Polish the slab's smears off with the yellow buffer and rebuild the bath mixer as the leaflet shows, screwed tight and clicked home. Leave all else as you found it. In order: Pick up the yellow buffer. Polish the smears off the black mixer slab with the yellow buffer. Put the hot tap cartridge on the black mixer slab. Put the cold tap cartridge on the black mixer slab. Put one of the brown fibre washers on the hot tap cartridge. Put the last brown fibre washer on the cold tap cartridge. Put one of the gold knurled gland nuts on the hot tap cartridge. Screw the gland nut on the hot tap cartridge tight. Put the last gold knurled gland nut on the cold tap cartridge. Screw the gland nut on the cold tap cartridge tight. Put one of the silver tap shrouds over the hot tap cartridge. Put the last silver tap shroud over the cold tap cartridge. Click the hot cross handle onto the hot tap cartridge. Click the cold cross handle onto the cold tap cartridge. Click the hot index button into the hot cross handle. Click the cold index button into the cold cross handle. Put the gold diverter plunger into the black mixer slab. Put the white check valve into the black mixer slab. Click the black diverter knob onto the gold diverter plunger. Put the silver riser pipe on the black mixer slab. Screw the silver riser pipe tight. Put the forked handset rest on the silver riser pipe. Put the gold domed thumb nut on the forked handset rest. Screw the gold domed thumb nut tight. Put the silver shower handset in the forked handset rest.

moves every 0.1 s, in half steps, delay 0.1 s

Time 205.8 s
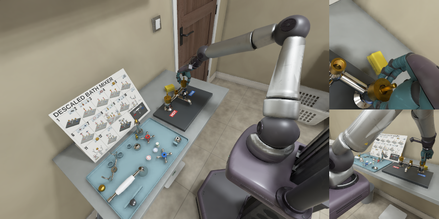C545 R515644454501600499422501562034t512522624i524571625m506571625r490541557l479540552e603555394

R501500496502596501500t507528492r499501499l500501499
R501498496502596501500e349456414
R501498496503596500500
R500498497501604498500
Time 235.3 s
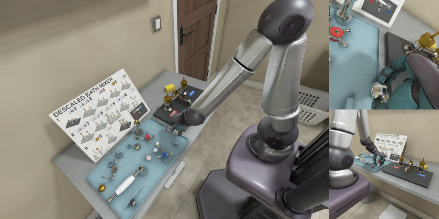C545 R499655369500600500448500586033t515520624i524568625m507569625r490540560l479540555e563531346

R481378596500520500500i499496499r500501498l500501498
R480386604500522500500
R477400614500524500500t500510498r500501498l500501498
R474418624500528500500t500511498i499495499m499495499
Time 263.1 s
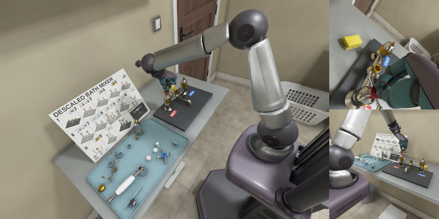C545 R489627417500600500556500583000t515543624i524553625m506550625r490541561l479540555e552540364

R499524494
R499530494t501509497i499496499m500495498
R498534493t501515494i498493497m499492496r500501499l500500499
R498532493498500499500t502516493i498492497r500501498l500501498
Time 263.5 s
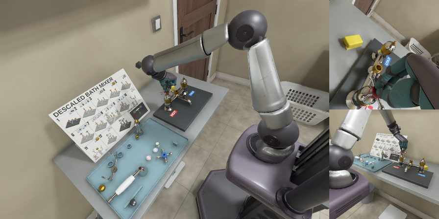C545 R489628417499600501556500583000t515543624i524553625m506550625r490541560l479540555e551541364

Rt502516493r500501497
Rl500501498
Rr499501498l500501498
hold
R499524492
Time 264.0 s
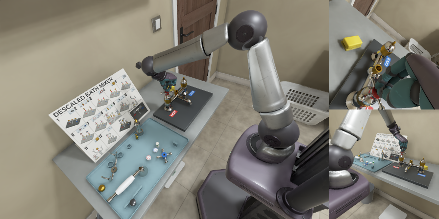C545 R489629417499600502557499582000t515545623i523552625m505549625r490543557l478542551e551541364

R500490487t501505497i499500499m501500498r500499501l500499501e509498502
R502458478496492499500t500489501i500511501m501514501r500498504l501499502e523486490
R501458450497472498500t499477501i501517500m501519500r500498508l501498507
R502474423500448500500t499477501i501518500m500520501
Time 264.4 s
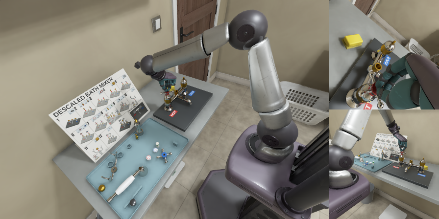C545 R488626415500600500554500584003t516540623i523558625m506557625r490541559l478541553e552541363

R499508390500428500500i500511500
R496526375500420500500t500494500r500500502l500500502
R496534368500420500500
R495536367500420500500r500500501
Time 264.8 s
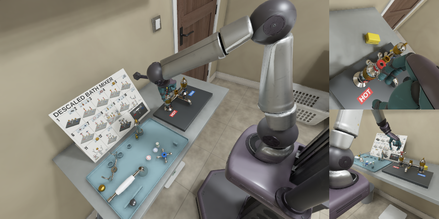C545 R488627397500600501517499599037t515521624i524573626m506573625r490540565l479540559e561534355

R495536367500420500500
R496536365497420500500
R497536366497420500500
R497536366499420502500
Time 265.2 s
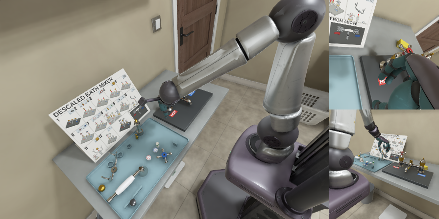C545 R486633374500600500471500596037t515521624i524573626m506573625r490540566l479540559e568530347

R496536365500420500500
R496536368500420500500e509496492
R496534375500420500500
R497534386497426500500
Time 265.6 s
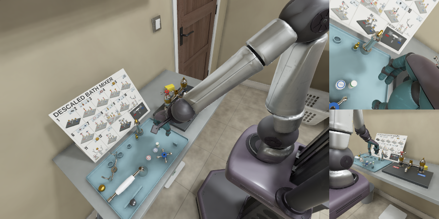C545 R485639352500600501430499572037t515521624i524573626m506573625r490540566l479540559e572529342

R498544418497446500500
R499550449
R500542477
hold
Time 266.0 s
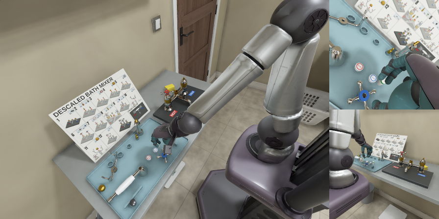C545 R485647338500600500412500548037t515521624i524573626m506573625r490540566l479540559e568529344

hold
hold
hold
R505524504
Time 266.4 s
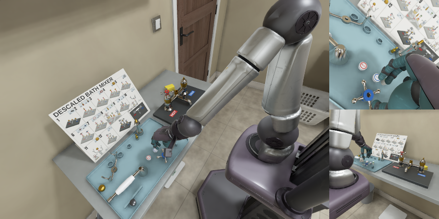C545 R484649337500600500412500548037t515521624i524573626m506573625r490540566l479540559e565530345

R505550504
R505572504
R503574502
R503562500
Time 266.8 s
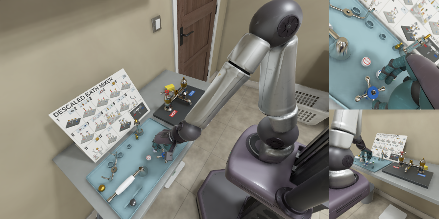C545 R485657338500600500412500548037t515521624i524573626m506573625r490540566l479540559e559533347

R503544500
R503524500
hold
hold
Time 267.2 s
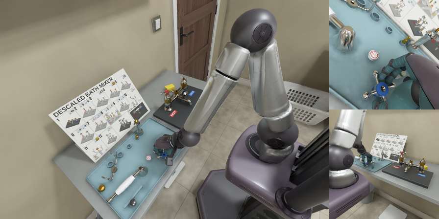C545 R485664338500600500412500548037t515521624i524573626m506573625r490540566l479540559e550537351

hold
Rt500505500i500494500m500495500
hold
Ri500494500m500495500
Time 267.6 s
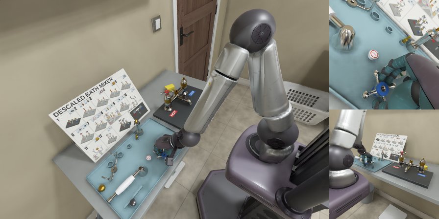C545 R485665338500600500412500548032t515523624i524570626m506571625r490540566l479540559e550537351

Rt500504500i500494500m500495500
Ri500494500m500495500
Rt501500500i500498500m500499500
Rt501507498i499496498m500498498r500500499
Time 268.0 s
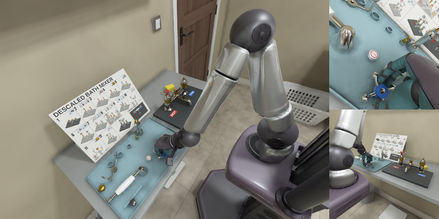C545 R485664338500600500412500548026t515525625i524565626m506566626r490540566l479540559e550537351

Rt501514496i499494497m500495497r500500497l500500498
R502496504t501518495i499492497m500493497l501500497
R504480528r500500497
R507458556r500500497l501501498
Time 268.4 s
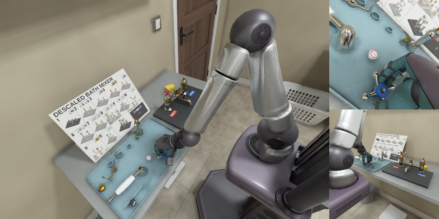C545 R485664338500600500412500548023t515527624i523564625m506566625r490540563l479540557e550537351

R510436591500502500500m499493498l500500498
R513420614r500500497l500500498
R511412623500504500500
R510410624r500501497l500501498
